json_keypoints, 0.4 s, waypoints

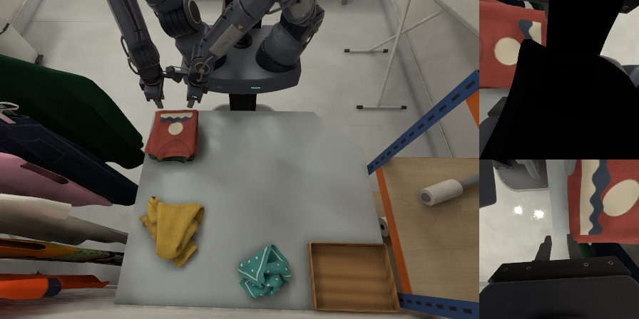R 251 -297 84, -4 -10 -99, 100 4 -5, 30. L 247 -185 85, -4 -36 -93, -100 -4 6, 30. Base. Camera 829 28 817, -42 -3 -91, -3 100 -2
{"right": {"points": [256.0, -285.0, 202.9, 225.8, -298.2, 84.8, 276.1, -296.1, 82.4]}, "left": {"points": [252.2, -141.1, 196.7, 222.0, -185.5, 86.4, 272.3, -183.6, 83.4]}, "base": [0.0, 0.0, 0.000]}

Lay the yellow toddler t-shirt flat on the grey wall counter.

{"right": {"points": [257.0, -285.3, 213.9, 223.3, -298.4, 96.8, 273.6, -296.1, 92.9]}, "left": {"points": [250.8, -140.9, 207.6, 219.4, -185.5, 97.8, 269.7, -183.5, 94.2]}, "base": [0.0, 0.1, 0.000]}
